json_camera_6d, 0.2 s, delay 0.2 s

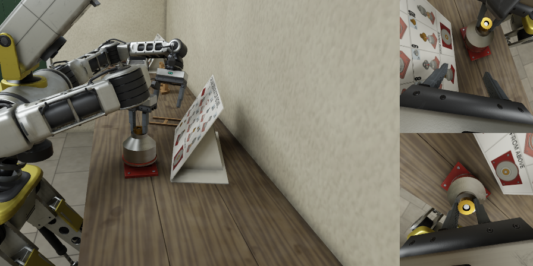R -204 -16 1030, -6 91 41, 94 19 -29, 34. L -123 -114 1143, -18 98 -6, -96 -17 24, 83. Base. Camera 561, 6 -91 -41
{"right": {"position": [-0.204, -0.016, 1.030], "rotation": [0.346, -0.366, 0.864, 0.936, 0.194, -0.293], "gripper": 0.034}, "left": {"position": [-0.123, -0.114, 1.143], "rotation": [-0.223, -0.101, -0.970, -0.957, -0.166, 0.238], "gripper": 0.083}, "base": [0.000, 0.000, 0.000]}

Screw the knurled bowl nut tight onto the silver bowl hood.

{"right": {"position": [-0.205, -0.016, 1.030], "rotation": [0.947, -0.077, 0.313, 0.317, 0.400, -0.860], "gripper": 0.024}, "left": {"position": [-0.123, -0.114, 1.143], "rotation": [-0.224, -0.100, -0.970, -0.957, -0.166, 0.238], "gripper": 0.083}, "base": [0.000, 0.000, 0.000]}
